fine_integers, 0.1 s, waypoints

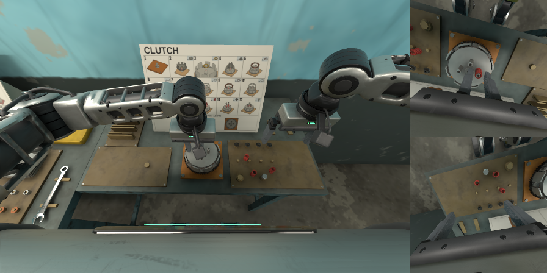R 332 -230 132, 0 0 -100, 1 100 0, 110. L 332 31 81, 0 1 -100, 1 100 1, 25. Base. Head 0 57. Camera 110 0 494, 54 0 -84, 0 -100 0
33242,-23018,13200,-119,-31405,21,11000,33207,3106,8094,-185,-31388,-118,2470,0,0,0,-17,9998

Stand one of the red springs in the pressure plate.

33207,-23066,13206,-139,-31410,65,11000,33194,3093,8211,-184,-31387,-116,2702,-1,-1,-5,-2,9977
